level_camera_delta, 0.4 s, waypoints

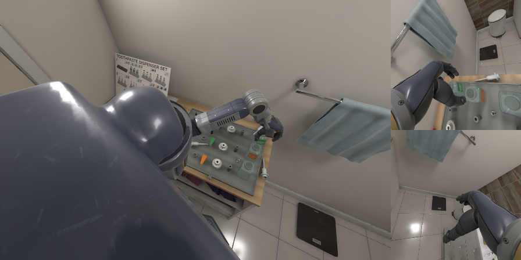R 512 430 -178, 0 100 0, 80 0 60, 96, tips 15 -12 123, 21 106 124, 4 106 125, -13 107 122, -28 104 102. L 309 538 352, 0 100 0, -100 0 -9, 60, tips 15 -8 125, 24 -83 126, 6 -84 126, -10 -40 66, -21 -39 60. Base. Head 58 53. Camera 720, 0 80 59, 100 0 0

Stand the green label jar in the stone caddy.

R500500500500502500500 L515502530500421501493t500495499i499504499m500505499r500500500l501500499 B500500500 E500500
